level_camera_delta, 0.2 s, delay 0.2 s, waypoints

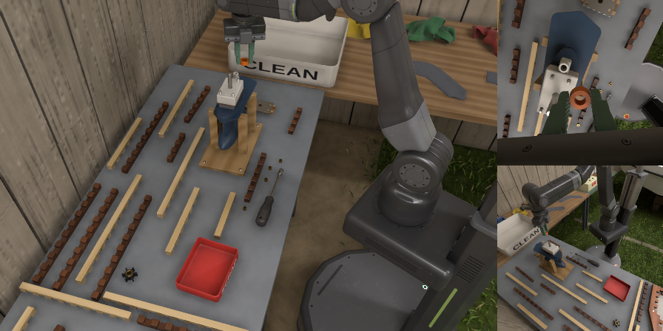R -9 791 1126, 0 100 0, 99 0 12, 25. Base. Camera 1115, 0 74 67, 100 0 0

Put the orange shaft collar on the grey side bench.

R620600590499411500495 B500501500
